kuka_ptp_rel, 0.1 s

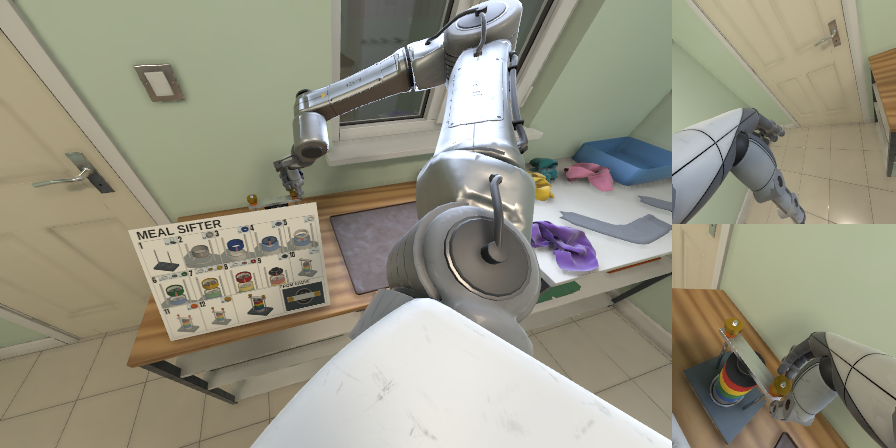R joints 107 94 -119 112 -113 47 -113, 558 -427 203, -1 -1 -100, 96 -28 0, 40, tips 14 23 134, 25 79 135, 7 79 136, -11 43 71. L joints 14 81 20 132 80 -94 42, 490 448 372, 0 0 -100, -100 0 0, 104, tips 9 10 133, 25 -112 135, 6 -113 135, -11 -113 131. Torso joints 705. Base. Head -51 45. Camera 104 -64 626, 44 -55 -71, -78 -62 0

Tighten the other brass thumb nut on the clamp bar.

R: GRIP(39.5)
R: SET_middle({middle_x -1.0, middle_y -0.8, middle_z 0.1})
L: PTP_REL {A1 -0.02, A2 0.00, A3 0.06, A4 0.04, A5 0.02, A6 -0.02, A7 0.02}
